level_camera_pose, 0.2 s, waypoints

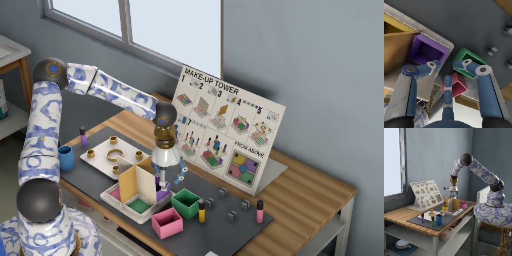R -106 1220 1452, -1 100 3, 74 2 -68, 33, tips 0 -25 147, 21 12 146, -21 12 146. Base. Camera 2119, -2 58 82, 100 3 0
R474805613499600503574502432033t500500500i500500500m500500500 B500500500

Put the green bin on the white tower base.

R484803606499600501573501432034
